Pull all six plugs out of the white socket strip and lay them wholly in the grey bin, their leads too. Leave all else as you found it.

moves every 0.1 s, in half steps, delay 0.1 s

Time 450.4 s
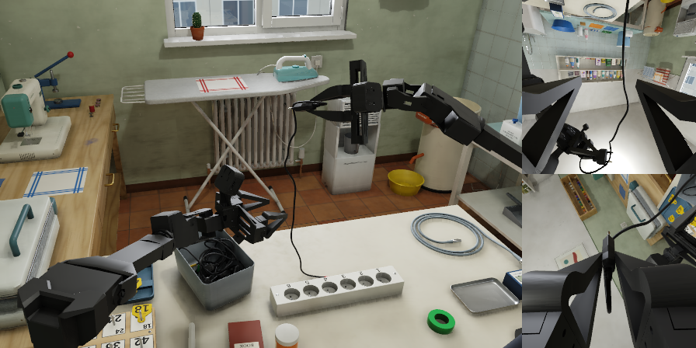C529 R524574445408520533502587451013 L510631440581514556443499582064

L544524577505504498492
L558520579
L566512571505502498490
L566500558
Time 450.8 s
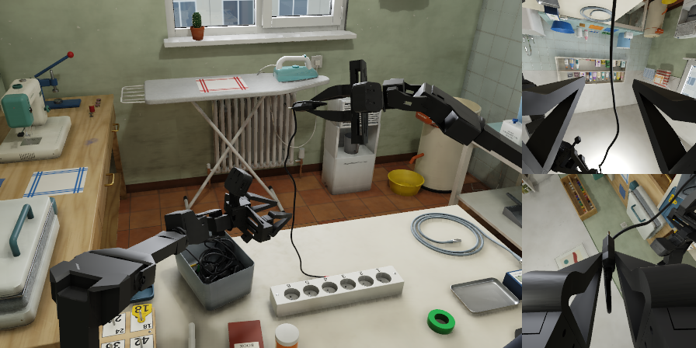C529 R524574445408520533502587451013 L516638451582514555444499583052

L560492545503500497460
L542486529503500497460
L523480516504500498460
hold
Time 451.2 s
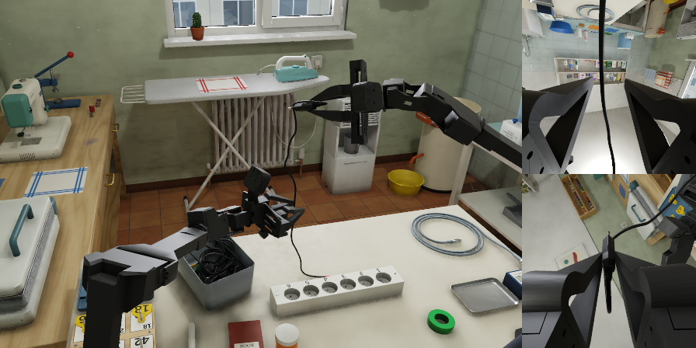C529 R524574445408520533502587451013 L525640457582514555445499583027

hold
hold
hold
hold
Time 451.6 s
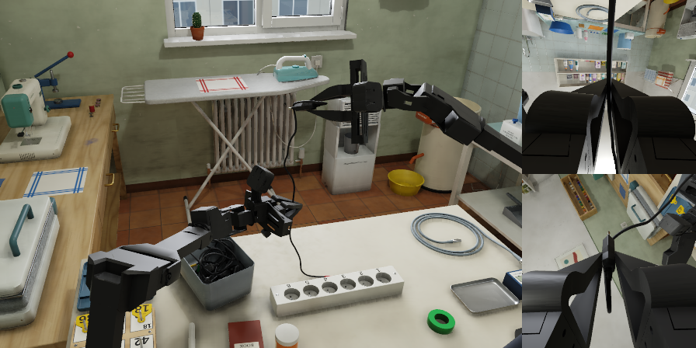C529 R524574445408520533502587451013 L525640458582514555444499583000

hold
hold
R533462500489504514500 L490466502
R544476509473510519500 L477452502504496498500
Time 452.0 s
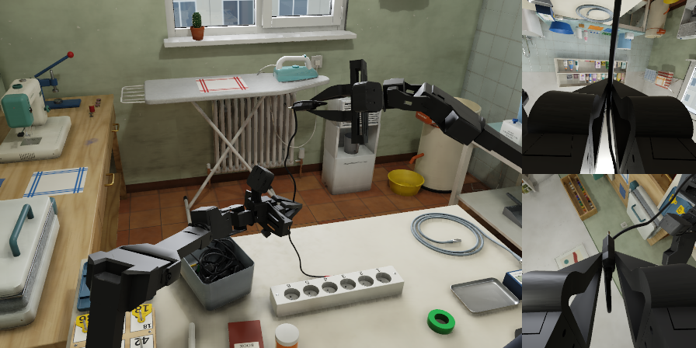C529 R524574445408520533502587451013 L525640458582514555444499583000

R563498522449518523500 L454426501504494498500
R579518532430526530500 L434396499506490499500
R592538542413534535500 L424364497508488498500
R597552548399542539500 L427350494509486500500
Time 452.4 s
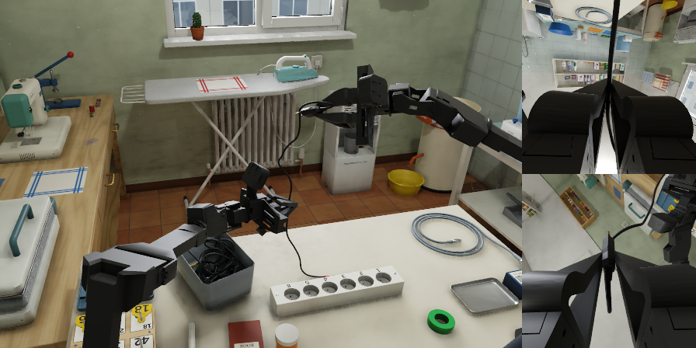C529 R531579448409522536488567427013 L519636458581516557442501582000

R587566546395544539500 L439344491509486500500
R571578540393546536500 L453332489513488500500
R538590525391546530500 L466326487515488500500
R503598512391544521500 L474324487514488498500
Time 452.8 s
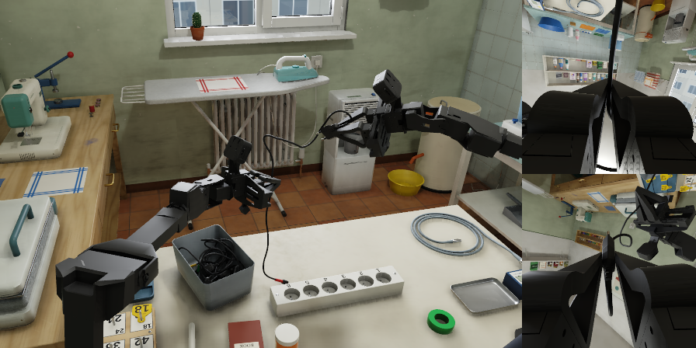C529 R542595456415531542458508410013 L510619458576518562436502577000

R467606500394542513500 L483322486514488498500
R433624493400540502500 L486318484516488497500
R406616486414532495500 L493318479517490499500
R391602482434524491500 L498320477517492499500
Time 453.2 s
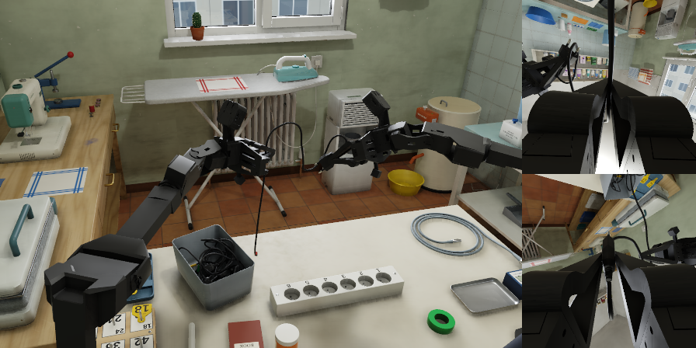C529 R537615457423551538438455436013 L508600459572516568431503572000

R381588486455512488500 L500328476517492499500
R380572489470506487500 L498348481514492498500
R393552492482500490500 L498384490511492499500
R415530493490500493532 L498414495
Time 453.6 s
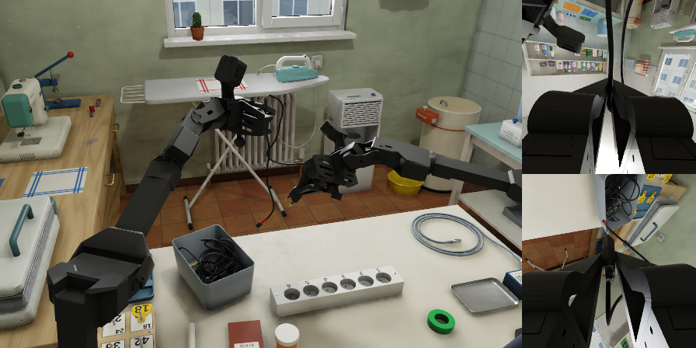C529 R518633456432567528429446456013 L508576457569512572428501569000

R447506494495498498500 L499440494
R473486495 L501460493
R494472496 L502472490506500499500
R506466495 L500476491506500499500
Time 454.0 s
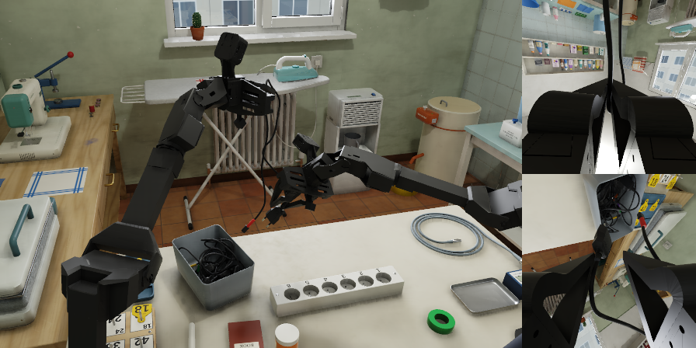C529 R510638455434571525426447457042 L507570457567512573426499568000

R517466490501500502500 L498474490513500505500
R531468486500500500500 L492470493524498518500
R547464478503496497500 L481464491540496539500
R560462473506490495504 L467456491558494559500
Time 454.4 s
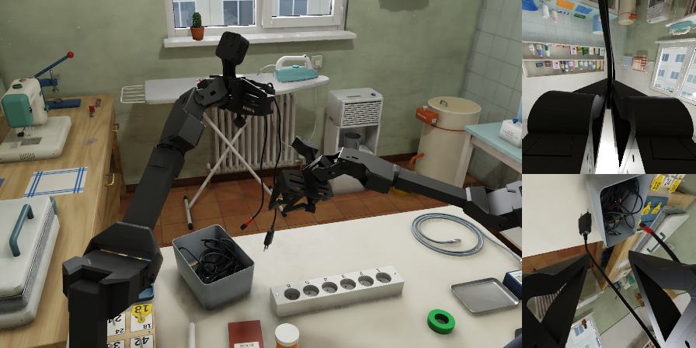C529 R512641454437574524425449458045 L507570458566512574426491567000

R565478468513480494500 L454444490572494581500
R561496465520470495504 L439430486583492594500
R550512470525462497500 L425416481589488602500
R541520475530458499503 L418414480589486609500
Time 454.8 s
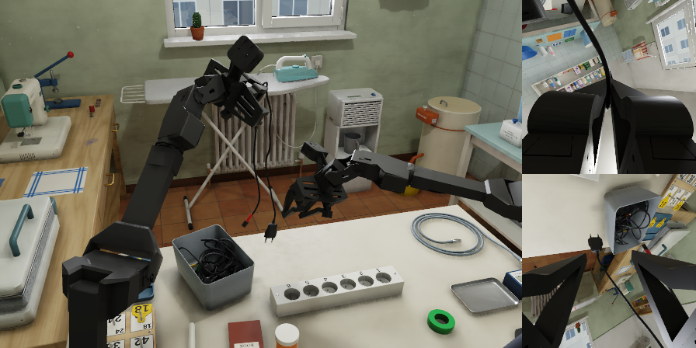C529 R521645450440577521427458446053 L501569460558514580443437553000

R533524481532456503500 L413410474586486612500
R531524486533458505503 L412418472579486616500
R528526489533458505500 L413430474570486620500
R528528489533460505504 L413442474562486621500
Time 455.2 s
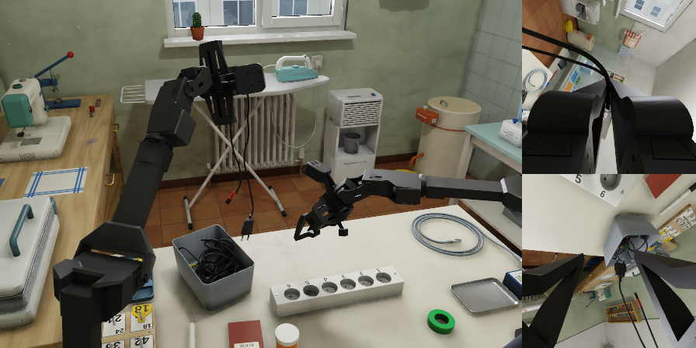C529 R526655446438576518443472423059 L490563460545512588500401514000

R526528490534460507500 L419452476557486624500
R525526488534460507500 L422452474553488625500
R522518490532464507500 L431458474547488617500
R519510494527470507503 L443462476538490603500
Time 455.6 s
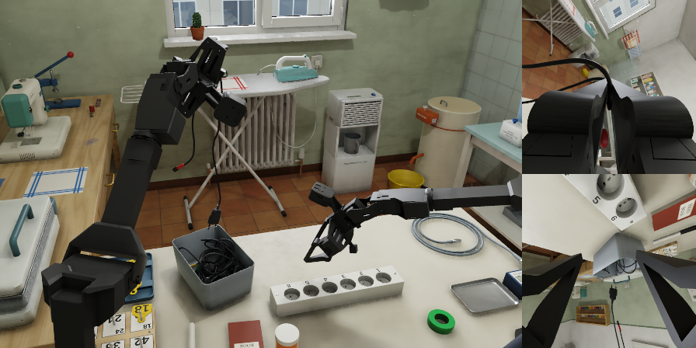C529 R530666444435574516464488407063 L478561460531514594566426489000

R514500496521478508500 L455462474531492578500
R511492499517484508500 L467462476522494554500
R505480502 L476460476515496528500
R502472504
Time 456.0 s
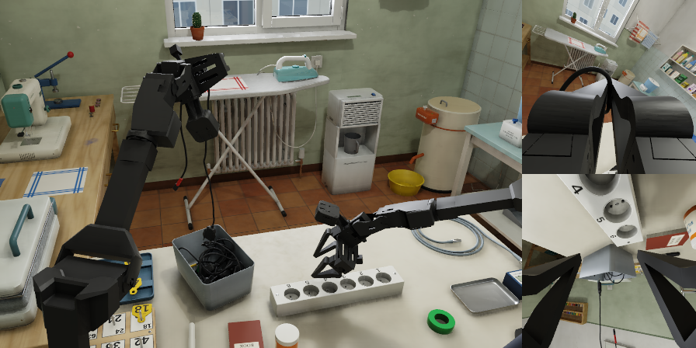C529 R533672442433573514478499402066 L473561460522514597592464485000

hold
hold
hold
hold
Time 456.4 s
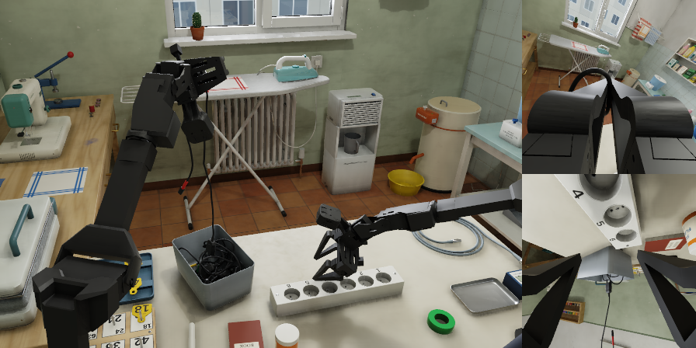C529 R533673442433573514479500402066 L472562460521514597593467485000

hold
hold
hold
hold
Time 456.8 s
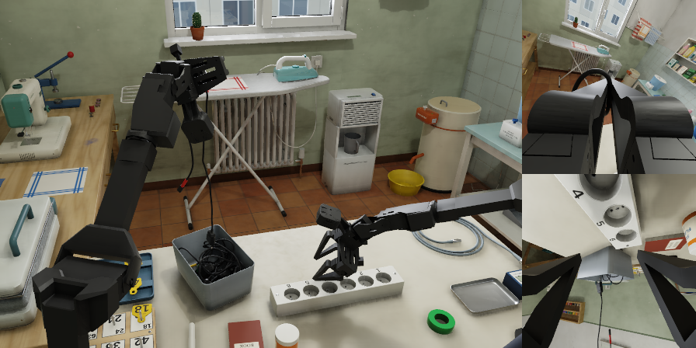C529 R533673442433573514479500402066 L472562460521514597593467485000

hold
hold
hold
hold
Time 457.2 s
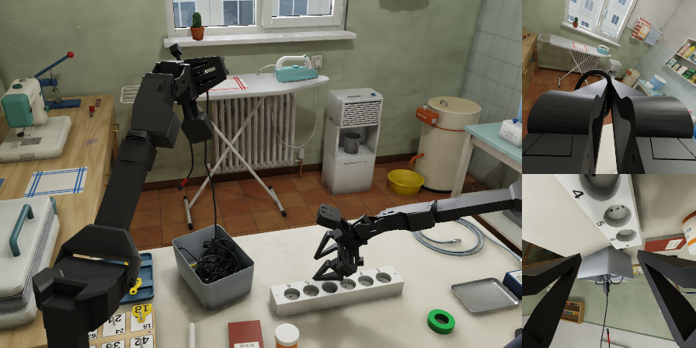C529 R533672442433573514479500402066 L472561460521514597593467485000

L491458476
hold
hold
hold
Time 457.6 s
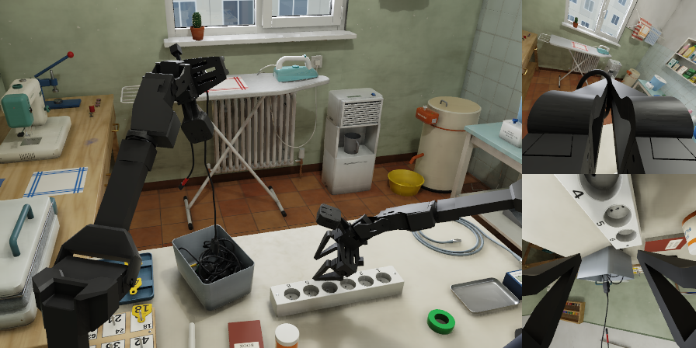C529 R533672442433573514479500402066 L472561460521514597593467485000

hold
hold
hold
hold
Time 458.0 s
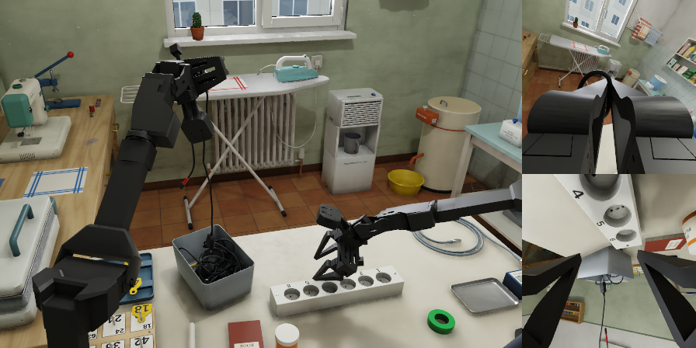C529 R533672442433573514479500402066 L472561460521514597593467485000

hold
hold
hold
hold
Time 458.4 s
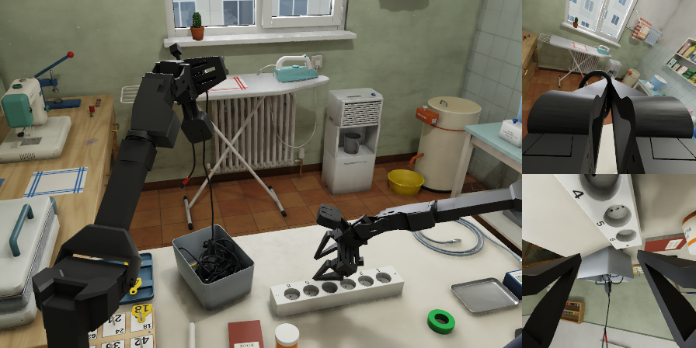C529 R533672442433573514479500402066 L472561460521514597593467485000

hold
hold
hold
hold
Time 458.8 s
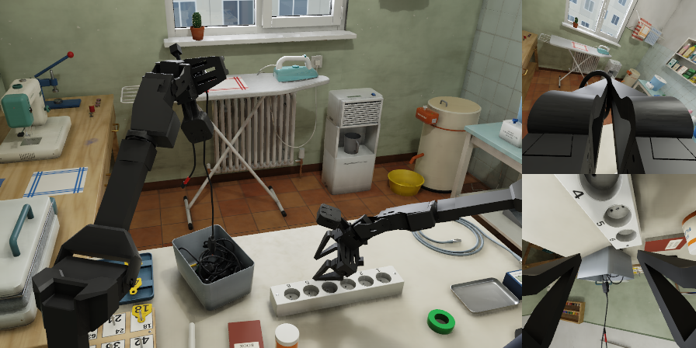C529 R533672442433573514479500402066 L472561460521514597593467485000

hold
hold
hold
hold
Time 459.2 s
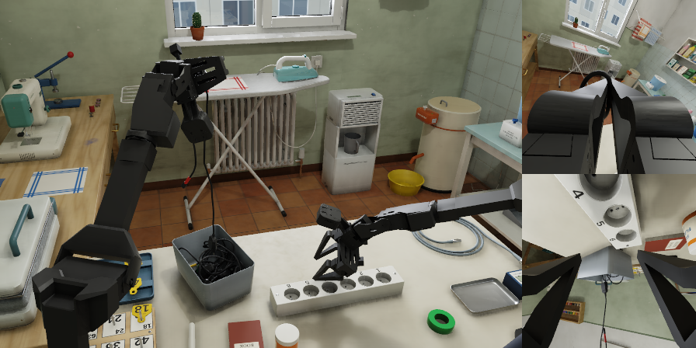C529 R533672442433573514479500402066 L472561460521514597593467485000

hold
hold
hold
hold
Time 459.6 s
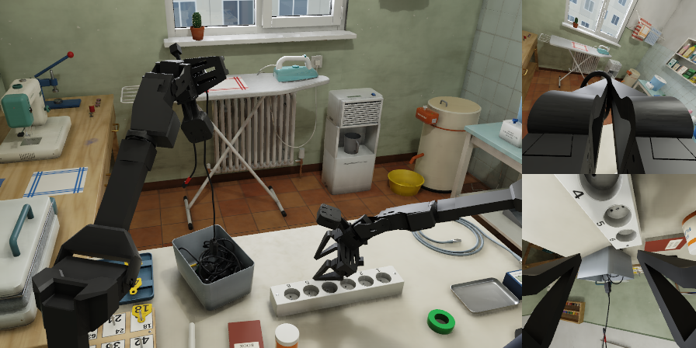C529 R533672442433573514479500402066 L472561460521514597593467485000

hold
hold
hold
L492490477498500501500
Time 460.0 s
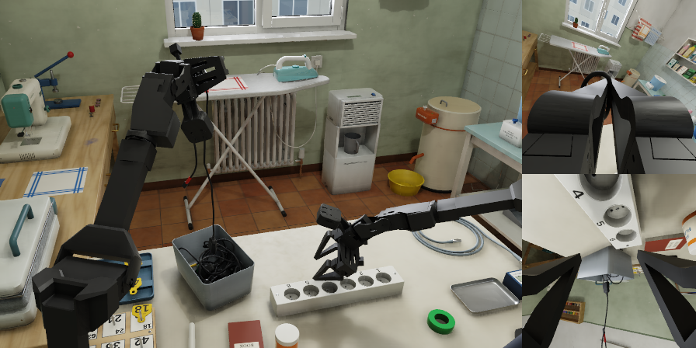C529 R533672442433573514479500402066 L472561460521514597593467485000

L493524479485500505500
L494572481465500510500
L492606482450500512500
L493628484440500512500
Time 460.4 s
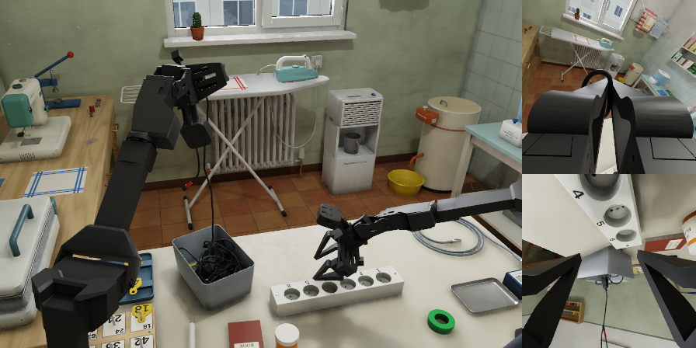C529 R533672442433573514479500402066 L472570460520527594594468489000

L493648490433500513500
L494664496429498513500
L494662496430494510500
L493658494433486502500
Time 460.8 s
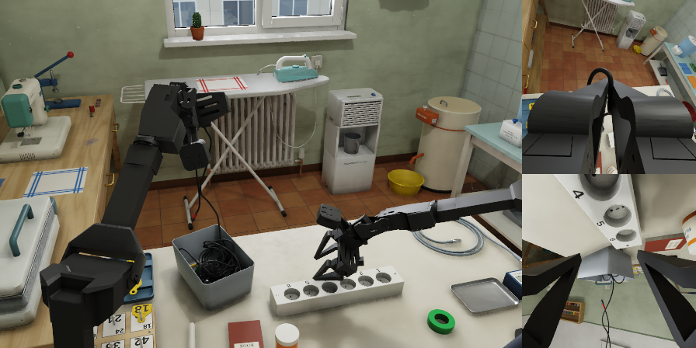C529 R533672442433573514479500402066 L471596459517562577596473501000

L493658494435472492500
L492654493436458485500
L492650493438444480500
L491640491441424476500
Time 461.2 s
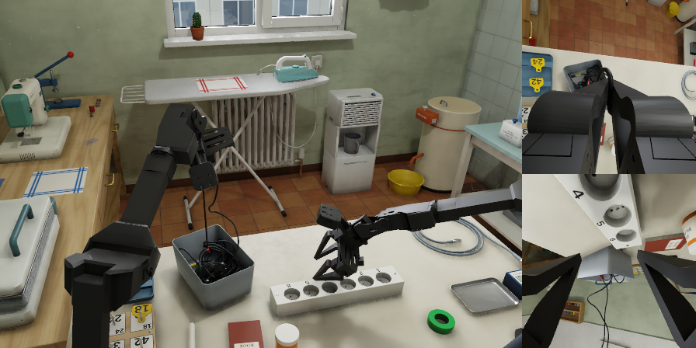C529 R533672442433573514479500402066 L471624458510586549593474526000

L491626491446404474500
L493608490453386473500
L497592488460374474500
L500580487467368480500
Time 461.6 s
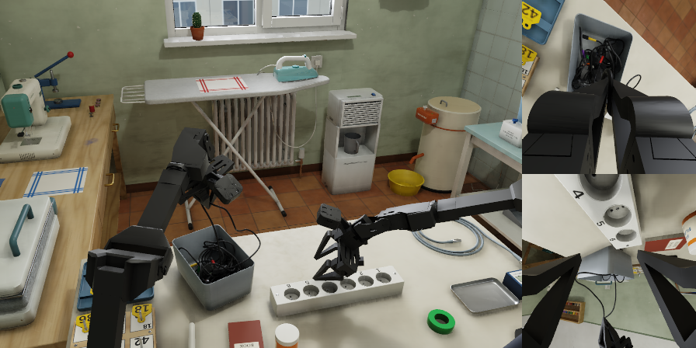C529 R533672442433573514479500402066 L470647456504597523558479578000

L507574486471364485500
L511562486475364489500
L519552489481362491500
L523538494489362494500
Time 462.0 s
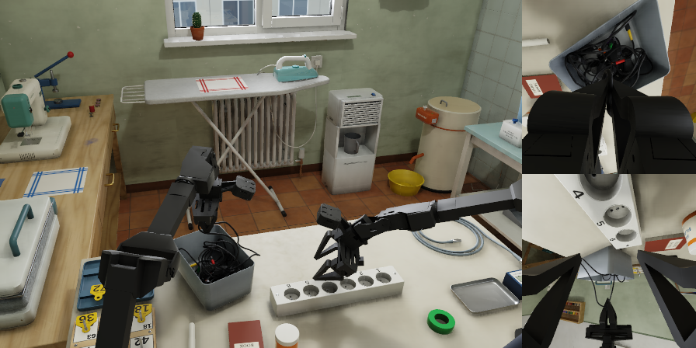C529 R533672442433573514479500402066 L471661454501600506481494598000

L525532502496362495500
L524528509500362496500
L522528519504362494500
L517528527507362492500
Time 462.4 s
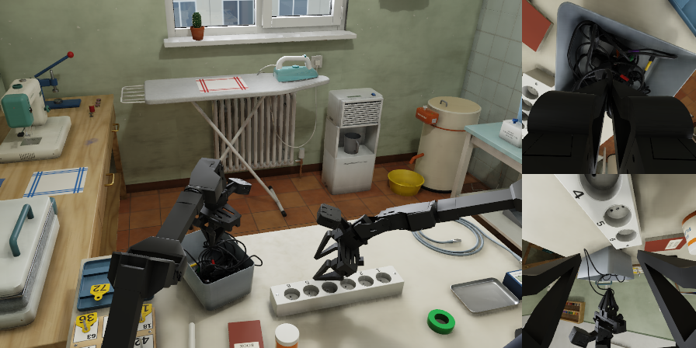C529 R533672442433573514479500402066 L474669453500600501415499553000

L513526538511362491500
L507520545515362489500
L501516550518362485500
L491514548517362484500
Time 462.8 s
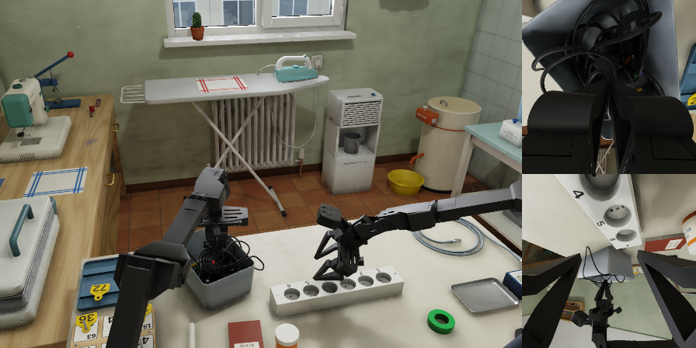C529 R533672442433573514479500402066 L475676458501600505403502475000

L481512546514360483500
L475514538510360482500
L472518530504360480500
L471514524502360481500
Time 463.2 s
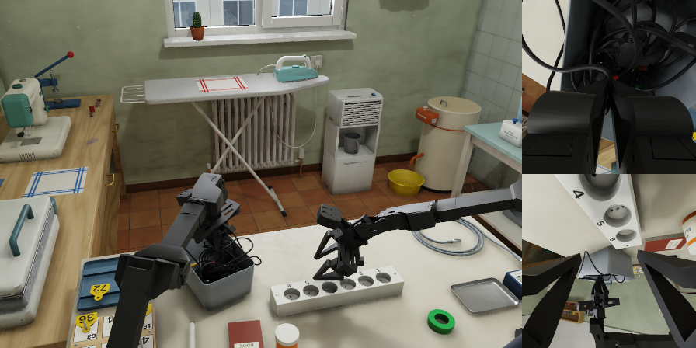C529 R533672442433573514479500402066 L473680464502599512453511413000

L471512518501360482500
L469508510497360484500
L470508503493364485500
L473508495491374489500
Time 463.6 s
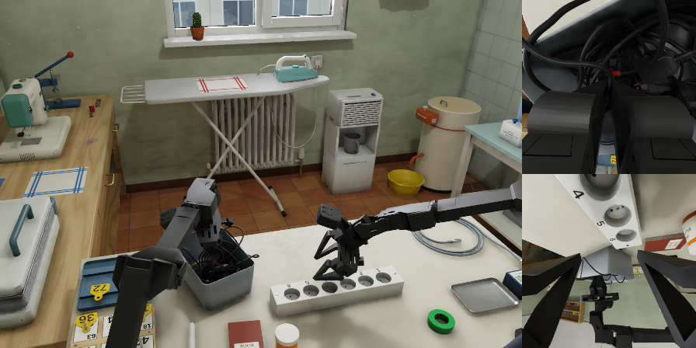C529 R533672442433573514479500402066 L469684466502599511533510406000

L477504493491390491500
L482496495493414494500
L488492499497438497500
L494490501499464498500
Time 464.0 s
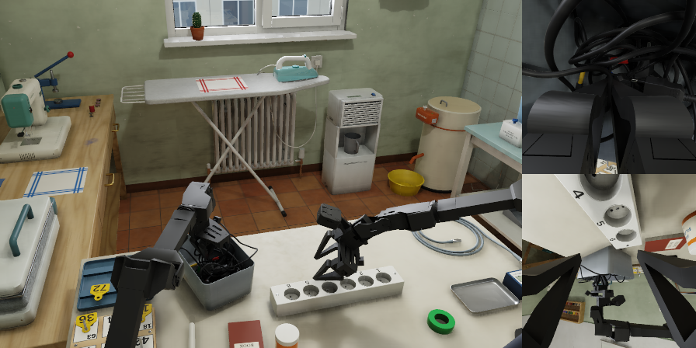C529 R533672442433573514479500402066 L466687464501600505581503442000

hold
hold
hold
L496484506504498498520
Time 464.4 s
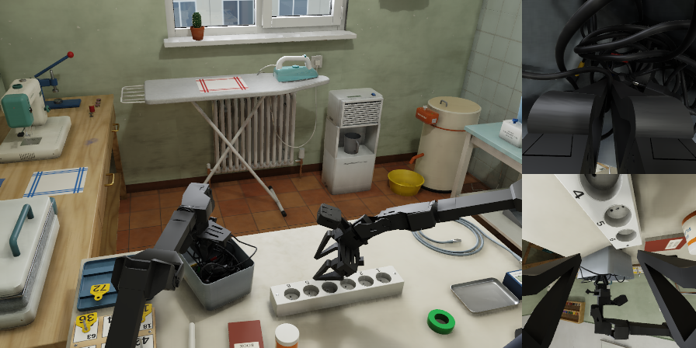C529 R533672442433573514479500402066 L465688463500600504587502451000

hold
hold
hold
L498484505
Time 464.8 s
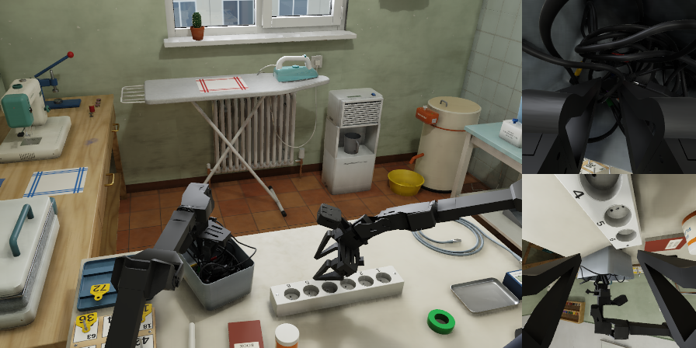C529 R533672442433573514479500402066 L465688463501600504587501451020

hold
L497470503506498499500
L497444499510498498500
L496404495516498497500
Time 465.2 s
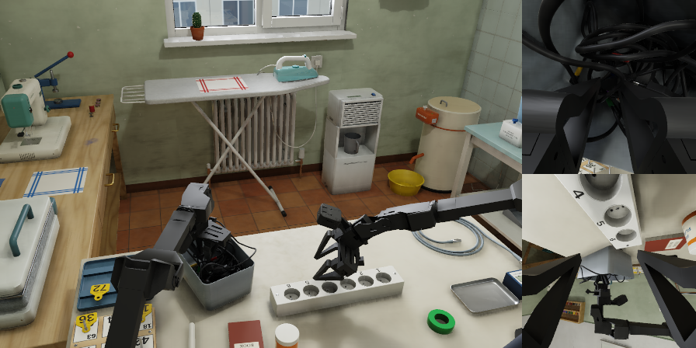C529 R533672442433573514479500402066 L465688463501600504587501451020

L496346495524500495500
L498308495531508497500
L497300493532528498500
L498326490528558505505
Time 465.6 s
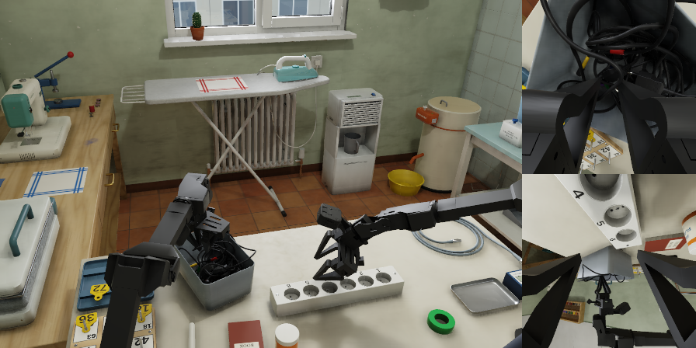C529 R533672442433573514479500402066 L465673462502599512586504450020

L498366492526592513500
L499400494522618519506
L500422491520632524500
L500432491519636527503
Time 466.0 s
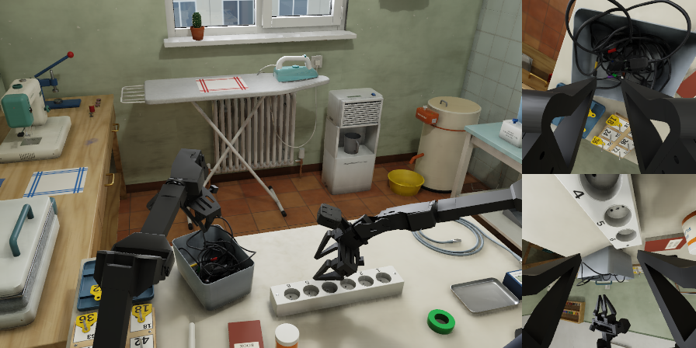C529 R533672442433573514479500402066 L465659461503598519547515413029

L499436489517638527500
L499438489517638527504
L501438488518638529500
L501438488518638529504
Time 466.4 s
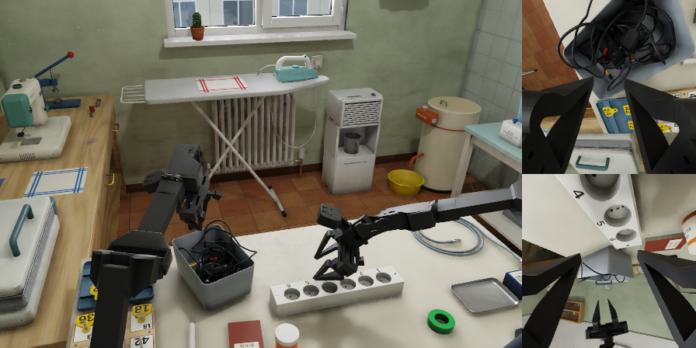C529 R533672442433573514479500402066 L464655460504598520467520408036

L500438491518638529500
L500438491519638531503
L500438491517638532500
L499438489517636532504
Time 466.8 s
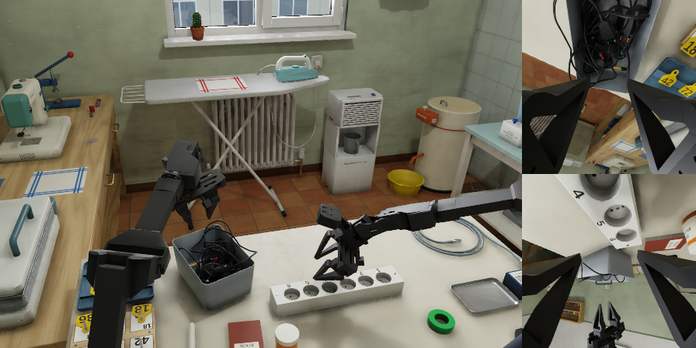C529 R533672442433573514479500402066 L464652459504597522408512463043

L499438489518636534500
L499434489519638533504
L499432489519638533500
L500438487519636533503
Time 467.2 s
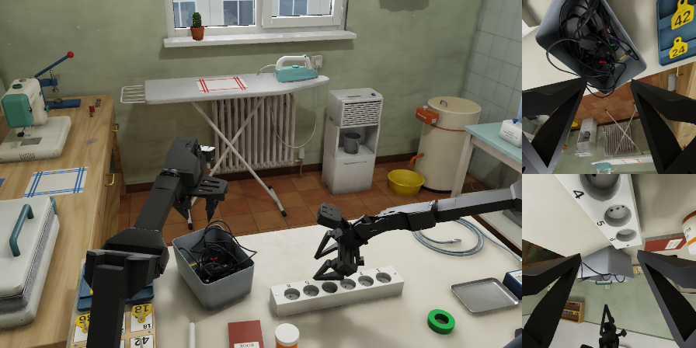C529 R533672442433573514479500402066 L464649458504597523410494542051

L500442487518636534500
L500440487518636536504
L499440489518636536500
L499440489518636536504
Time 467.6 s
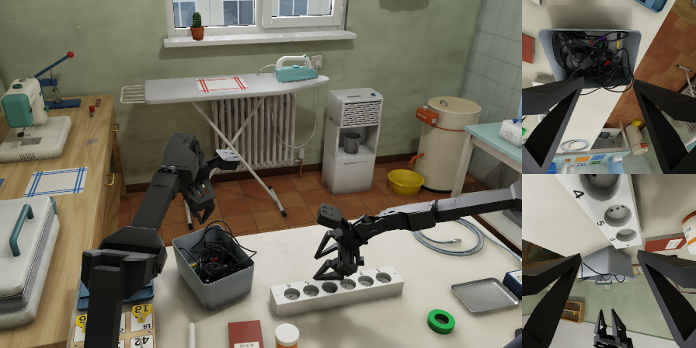C529 R533672442433573514479500402066 L464646457505597525471477593058

L500440487519636537500
L500438487520630535500
L500438487519620533500
L499444489517600527504
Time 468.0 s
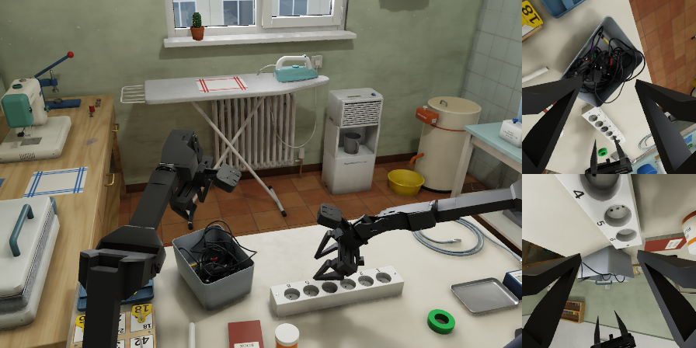C529 R533672442433573514479500402066 L464643456505596527550474583062

L499452489514576520500
L500454491512550512500
L500454491511528506500
hold
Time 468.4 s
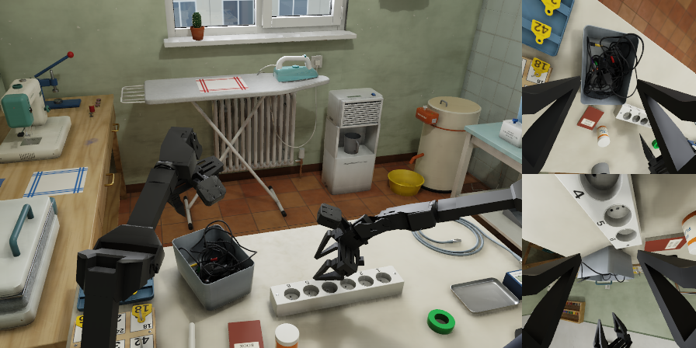C529 R533672442433573514479500402066 L464642455506596528582480553066

hold
hold
L520476495509512500494
L543492498509524505483
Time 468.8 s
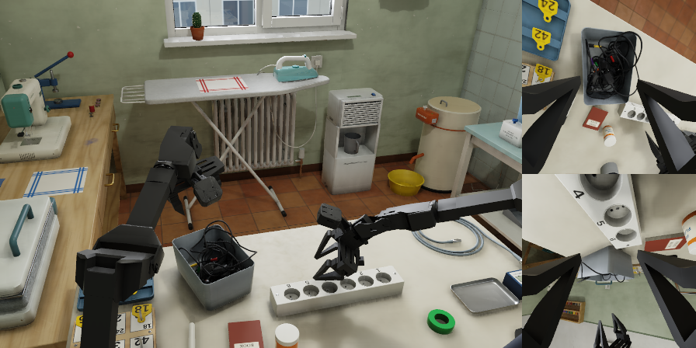C529 R533672442433573514478500402066 L464641455506596528584480550066

L579514504508542507500
L610536509509556511484
L628564516507566515500
L632580519507568515488
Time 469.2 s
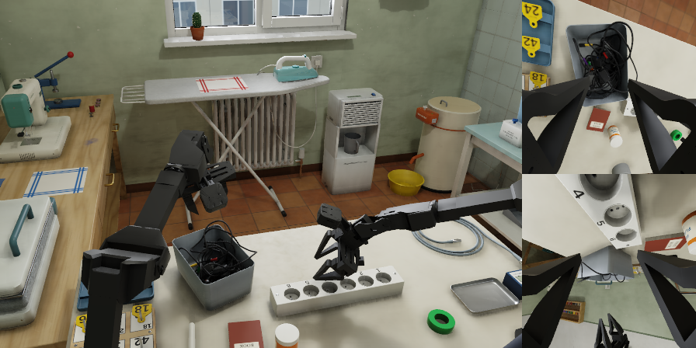C529 R533672442433573514478500402066 L475645456508595529594483529037

L620586522506562513500
L602580526507552510500
L572570528507534506500
L543558527506518504500
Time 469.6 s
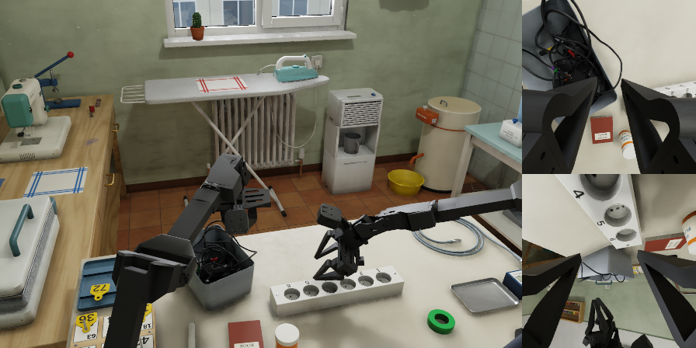C529 R533672442433573514478500402066 L494662459510596526600491495028

L521530521
hold
hold
hold
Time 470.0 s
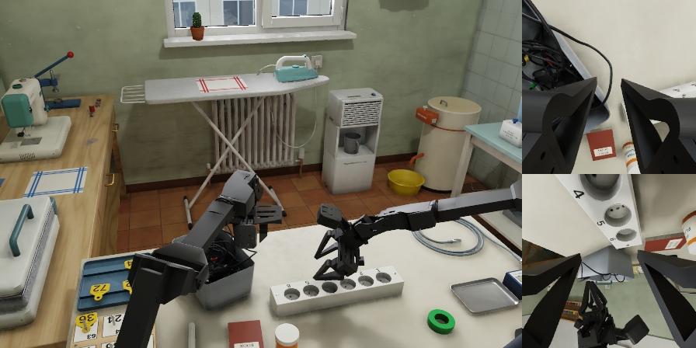C529 R533672442433573514478500402066 L497670461509596525599493491028

L507504515
L509526520
L512546525506500499500
L512554525
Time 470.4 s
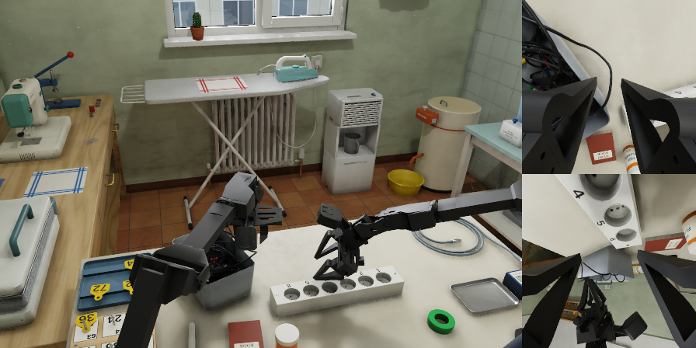C529 R533672442433573514478500402066 L498674462510596526599493491028

L513554523
L512548521
L511528515
L503516512504498498472
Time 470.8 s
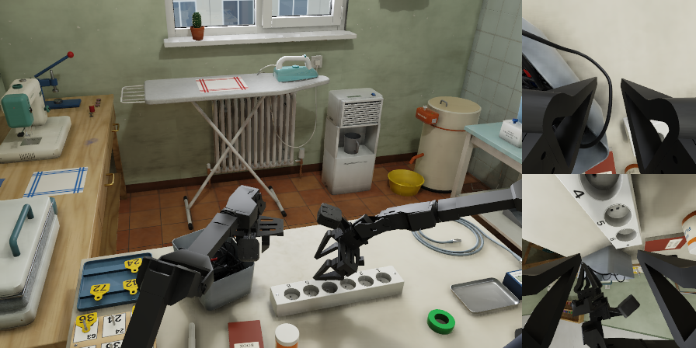C529 R533672442433573514478500402066 L500683465510596528599493490028

hold
hold
hold
hold
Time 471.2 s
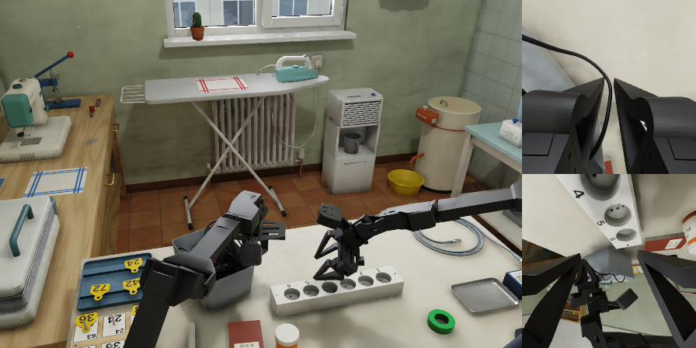C529 R533672442433573514478500402066 L500685466510596528599493490003

hold
hold
hold
L498462501
